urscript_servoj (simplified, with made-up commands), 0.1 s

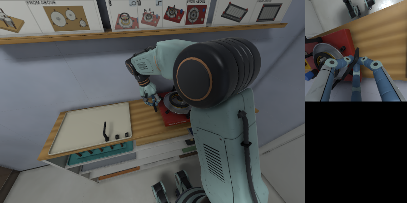R joints -9 17 88 -17 76 -20, 454 4 135, -16 -28 -95, 80 53 -29, 3, tips 0 -14 146, 5 5 146, -6 5 145. Torso joints 151. Base. Head -23 45. Camera 58 179 584, 65 -27 -71, -39 -92 0
servoj([-0.1530, 0.2887, 1.5384, -0.2944, 1.3333, -0.3553])
rq_move(250)
set_thumb([0.000, -0.014, 0.146])
set_index([0.005, 0.005, 0.146])
set_middle([-0.006, 0.005, 0.145])
set_torso([0.151])
set_base([0.000, 0.000, 0.0000])
set_head([-0.3953, 0.7843])

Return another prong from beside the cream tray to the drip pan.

servoj([-0.0878, 0.2994, 1.5233, -0.3400, 1.3683, -0.2630])
rq_move(249)
set_thumb([0.000, 0.002, 0.138])
set_index([-0.013, -0.008, 0.132])
set_middle([0.010, -0.006, 0.132])
set_head([-0.3935, 0.7838])
